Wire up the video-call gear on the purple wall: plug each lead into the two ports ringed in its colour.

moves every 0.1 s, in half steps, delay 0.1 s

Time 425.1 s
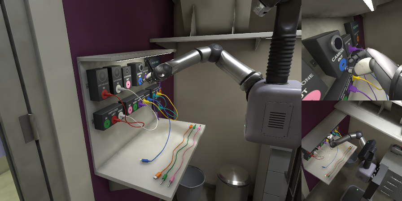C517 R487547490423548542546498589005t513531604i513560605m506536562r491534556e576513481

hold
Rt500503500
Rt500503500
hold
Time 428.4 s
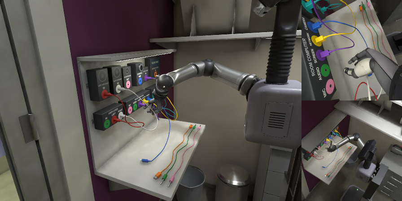C517 R491581468419549533556580519007t513525604i513553606m505536563r491534555e571533489

R513540461455526514500
R513540461455526512500
R513540461453526512500
R513538461453526512500
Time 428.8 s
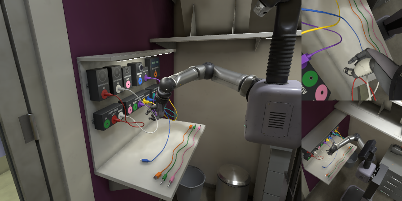C517 R494588462420551532550586488007t513525604i513553606m505536563r491534555e573539493

R511538463455526512500e516546521
R511538465455526510500e516544519
R511538465455526510500
R511536465455526512500
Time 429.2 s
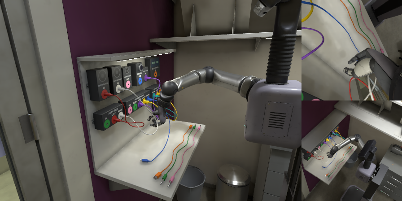C517 R495594456421554530542582461007t513525604i513553606m505536563r491534555e576545496

R509536465455526512500
R509534463455526512500
R509534463453526512500
R509532463453526512500
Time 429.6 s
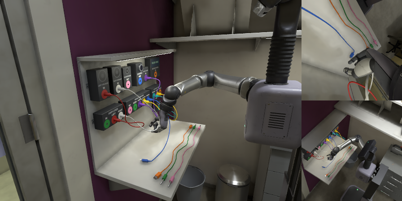C517 R497599452422556528531574440007t513525604i513553606m505536563r491534555e578549498

R509532463453526512500
R509532463455526512500
R509532461455526512500
R507530460455524512500t500495501i500505500
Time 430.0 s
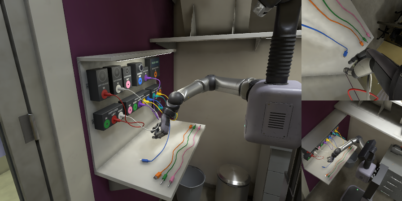C517 R498604446422558525517558420007t513525604i513553606m505536563r491534555e582555500

R508530458455524512500
R506530458455524512500
R504534458455526512500t500498500
R500536458455526512500
